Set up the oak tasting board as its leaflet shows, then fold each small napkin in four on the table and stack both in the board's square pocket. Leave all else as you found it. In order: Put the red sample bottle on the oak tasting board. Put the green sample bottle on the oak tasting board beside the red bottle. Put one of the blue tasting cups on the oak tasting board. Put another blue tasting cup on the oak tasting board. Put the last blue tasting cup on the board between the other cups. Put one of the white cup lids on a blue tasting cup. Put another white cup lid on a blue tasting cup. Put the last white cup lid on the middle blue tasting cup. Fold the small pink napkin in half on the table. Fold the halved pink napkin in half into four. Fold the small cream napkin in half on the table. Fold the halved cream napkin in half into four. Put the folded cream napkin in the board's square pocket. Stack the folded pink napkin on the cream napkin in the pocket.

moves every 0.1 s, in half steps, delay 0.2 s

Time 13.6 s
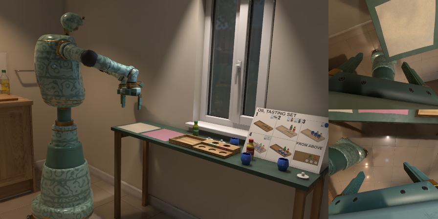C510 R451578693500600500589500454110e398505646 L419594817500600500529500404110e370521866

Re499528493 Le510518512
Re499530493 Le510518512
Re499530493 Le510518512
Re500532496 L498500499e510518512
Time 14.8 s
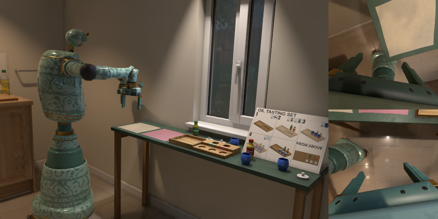C510 R451578693500600500588500453110e398524643 L419593817500600500529500404110e376532874

Re505534498 Le512516508
Re505534498 Le512516506
Re507534499 L498500499e512514506
Re507534499 Le512514506
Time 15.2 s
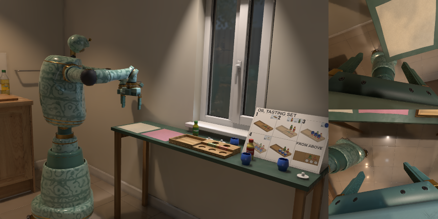C510 R451578693500600500589500453110e399531642 L419593817500600499529500404110e378536876

Re509536500 L499502502e512516506
Re509536500 Le512516506
R500502500e511536501 Le513514505
Re510532503 Le512512504
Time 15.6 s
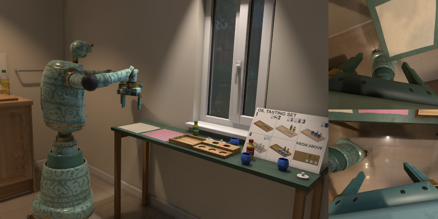C510 R451578693500600500588500453110e401538642 L419594817500600499528499404110e381539878

Re508526502 Le510510503
Re508522502 L498500499e508510502
R497500501500498500500e508522502 Le508510502
R500502500e508520502 Le508508502
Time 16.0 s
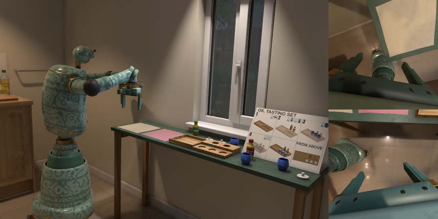C510 R451578693500600500588499453110e402544643 L419594817500600499528499404110e383541879

R500502500e509518505 L500502500502500501500
Re508516502 Le506506501
Re505514503 Le506508501
L497502501
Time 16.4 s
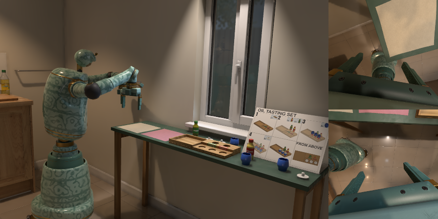C510 R451578693500600500589500454110e404548643 L419594817500600500528500404110e384542879

Re505510503 Le501504503
Re505510503 Le502504501
hold
R500502500e502502501 Le502502501
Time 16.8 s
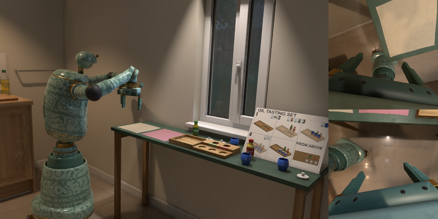C510 R451578693500600500589500454110e405550644 L419594817500600500528500404110e385544879

hold
hold
hold
hold
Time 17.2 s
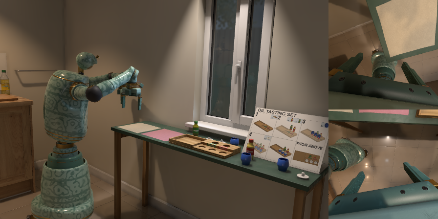C510 R451579693500600500589500454110e405551644 L419594817500600500528500404110e385544879

hold
B501498501
B502493502
B502489503
B503485504
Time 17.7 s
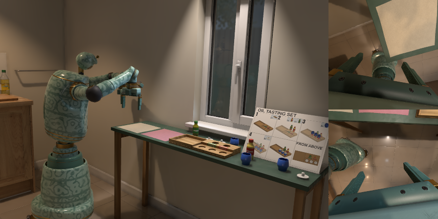C510 R451579693500600500589500454110e405551643 L419594817500600500529500404110e385544879

R498498499 B505480506
B506475508
B507471508
B508467509
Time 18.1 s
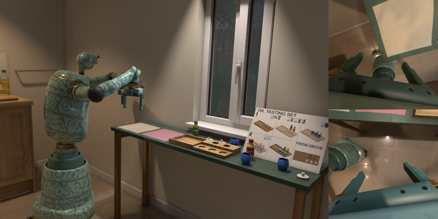C510 R456578688500600500590499456110e412551637 L422594811500600500530500405110e387544872

B509463511
B509459512
B510456513
B512452514
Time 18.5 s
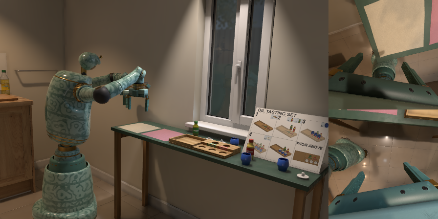C510 R464578681500600500591500458110e420551629 L427594803500600500532500405110e391544864

B513448515
B513445516
B514442517
B515440518
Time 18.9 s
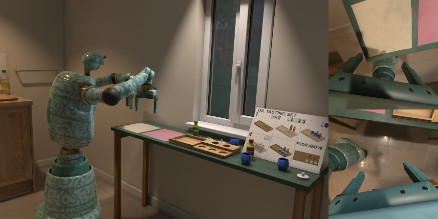C510 R480579667500600500593500462110e441551612 L437594788500600500537500407110e399544845

B516437519
B516434519
B517432520
B517430520
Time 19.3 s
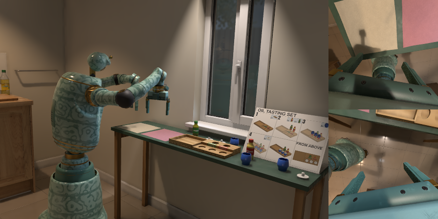C510 R499579653500600500594500467110e463551595 L449594771500600500542500409110e408544825

B518429521
B518427521
B518426522
B519426522
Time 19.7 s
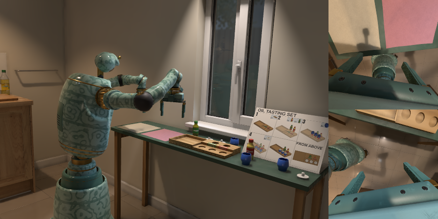C510 R521579638500600500596500473110e489551578 L464594752500600500547500412110e420544804

B519425522
B519425522
B519425522
B518426521
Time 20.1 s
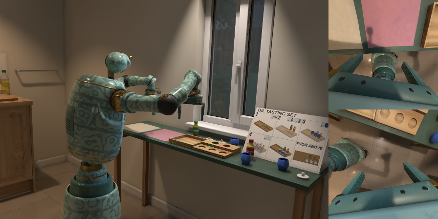C510 R545579623500600500598500479110e518551561 L482594734499600500553500415110e434544782

B518426521
B518427522
B518428522
B518429521
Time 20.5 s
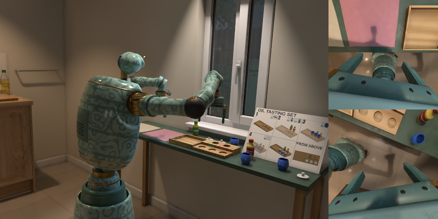C510 R571579610500600500599500485110e547551546 L500594716500600500558500419110e449544762

B517431520
B517432520
B516434519
B515437518
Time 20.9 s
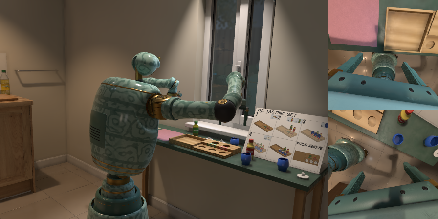C510 R595579599500600500600500492110e575551534 L518594701499600500563500422110e465544744

B515440517
B514443517
B513445516
B513448515
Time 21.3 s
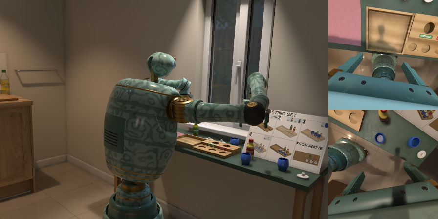C510 R618579591500600500600500497110e600551525 L536594688500600500567500426110e479544729

B512452514
B511457513
B510460512
B508463511
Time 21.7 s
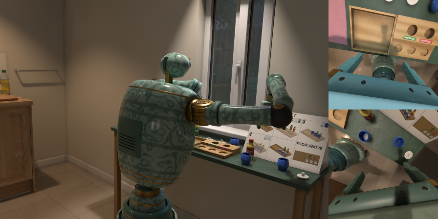C510 R634579585500600500600500501110e616551520 L548594680499600500570500428110e489544720

B507467509
B507472508
B506476507
B505480506
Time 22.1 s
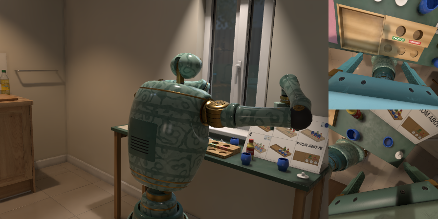C510 R649579581500600500600500504110e635551515 L560594672499600500572500431110e500544709

B503485504
B502490503
B502494502
hold
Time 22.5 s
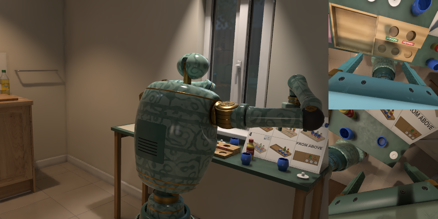C510 R656579579500600500600500506110e642551513 L565594669499600500573500432110e504544706

hold
hold
R494502508 L498500508
R488506519500500500493 L498500521500502500494
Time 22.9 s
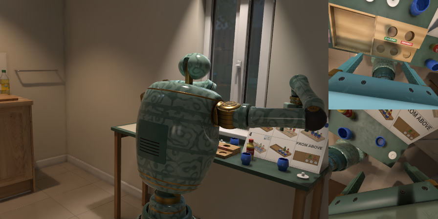C510 R657579580500600500600500506110e642551514 L566594669499600500574500432110e504544706

R478514538 L496502543500504500500
R467520557500500500491 L495504563500506500493
R458526575500502500500 L493506584500508500500
R451530587500502500492 L494506600500510500493
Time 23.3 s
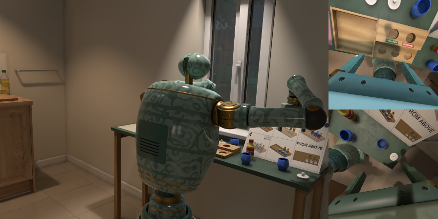C510 R654581585500600500600500506094e645550519 L565594676499600500572500431097e500546707

R448532593 L493506606500510500500
R447534596502500501492 L492506608503512499493
R447534596 L492508608503512499500
R447534596502502501492 L492508608502510501493e487528503
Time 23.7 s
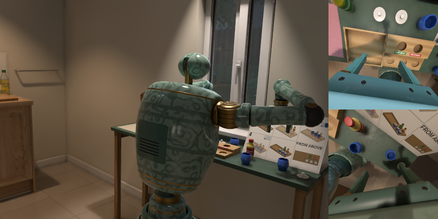C510 R643588604500600499600500505078e650551536 L564596697500600499567500426083e493551709

R448534595 L492506608502510501500
R451534592503502499495 L492506608501510498493
R457534579 L495506607503510499500
R467532562 L495508603503510499496
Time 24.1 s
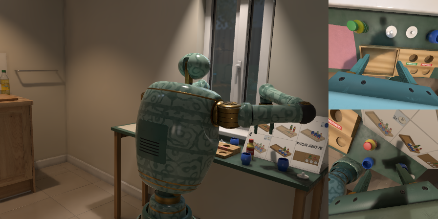C510 R633594621500600499600500504070e651552552 L562597717499600499561500421076e492555709

R479528537 L496512588502510501500
R489520517 L496514570502508501500
R497510505500500500500 L499514542503504499500
R499504502 L500514518
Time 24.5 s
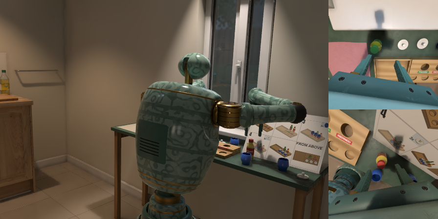C510 R626601635500600500600500504065e650555566 L560600738500600499555499417065e496558708

L499510506
hold
hold
hold
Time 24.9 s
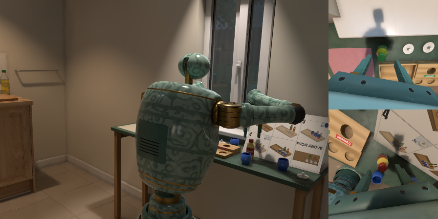C510 R625603636500600500600500504065e649556567 L559603744500600500554500416065e499560708

L500500500
hold
hold
hold
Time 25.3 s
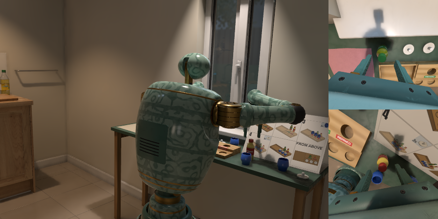C510 R625603635500600500600500504065e649556567 L560603744500600500554500416065e499560708

R499498497 L499496497
hold
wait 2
R496508498
R496520500502500501500
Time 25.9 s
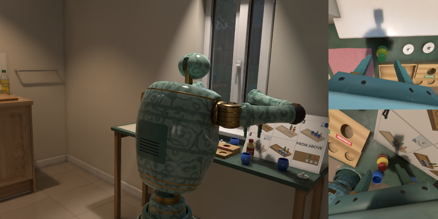C510 R625603635500600500600500504065e649556567 L560603744500600500554500416065e499560708

R496542500e499538497
R498560499
R498568499
R498564499
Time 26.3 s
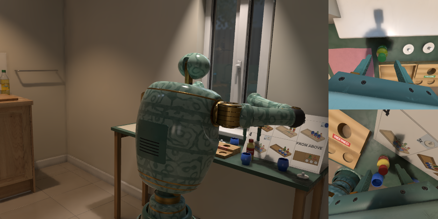C510 R625611635500600500600500504065e649563567 L560603744500600500554500416065e499559708

R498548499
R499530497
R501514498
hold
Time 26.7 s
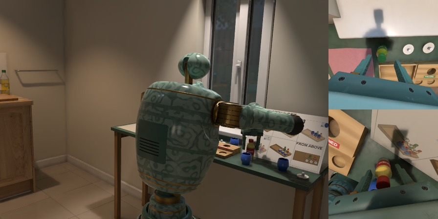C510 R625622635500600500600500504065e648570566 L560603744500600500554500416065e499559708

hold
R498498499500500500469
hold
hold
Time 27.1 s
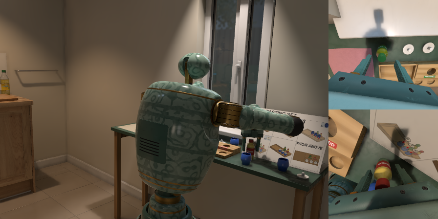C510 R625622635500600500600500504061e648570566 L560603744500600500554500416065e499559708

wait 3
R500496500
R500488500
R498476499
R496456503
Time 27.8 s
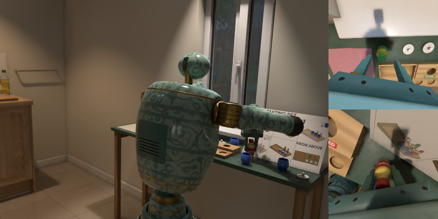C510 R625622635500600500600500504041e648570566 L560603744500600500554500416065e499559708

R490440511
R474436534
R455442558
R441456573
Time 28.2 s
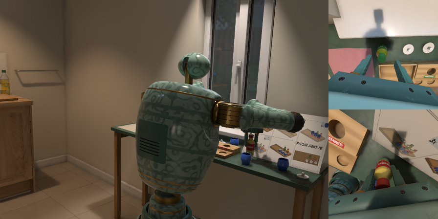C510 R623613637500600500600500504041e648562570 L560603744500600500554500416065e499559708

R434470581e462482593
R434490581e457498590
R438508578e451508583
R446522567e455516567
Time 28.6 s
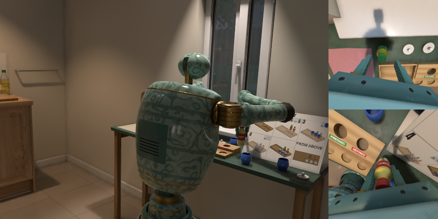C510 R611605653500600500600500504041e640557590 L560603744500600500554500416065e499560708

R456526552
R474526529
R489520512
R496512503
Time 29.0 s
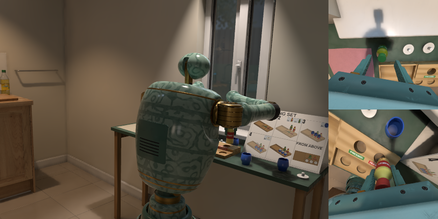C510 R600609666500600500600500504041e632561601 L560603744500600500554500416065e499560708

hold
R500500500
hold
hold
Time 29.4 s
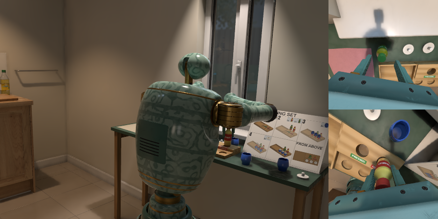C510 R599612667500600500600500504041e632562601 L560603744500600500554500416065e499559708

hold
R496500498
R494504499
R494506499
R496508498
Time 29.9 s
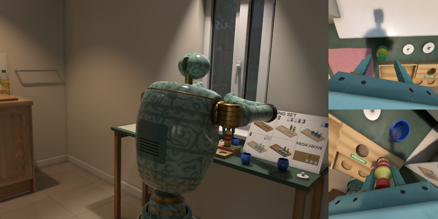C510 R599612667500600500600500504041e632562601 L560603744500600500554500416065e499559708

R498508499
R500508500
R500508500
R499508497
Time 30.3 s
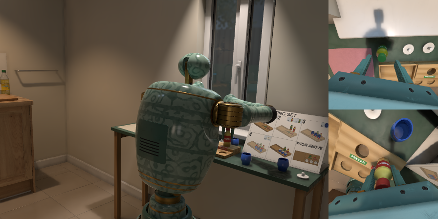C510 R599615667500600500600500504041e631564601 L560603744500600500554500416065e499560708

R499508497
R499508497
R500508500
R500508500
